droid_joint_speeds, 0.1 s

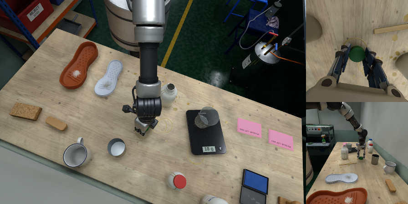R joints 20 71 65 0 44 -51, 591 -209 941, 0 0 -100, -51 86 0, 43. Torso joints 245. Camera 746 -308 1650, -32 24 -92, 41 91 9

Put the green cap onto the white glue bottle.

[0.00, -0.48, 0.27, 0.00, 0.19, -0.90, 0.72, 0.000]
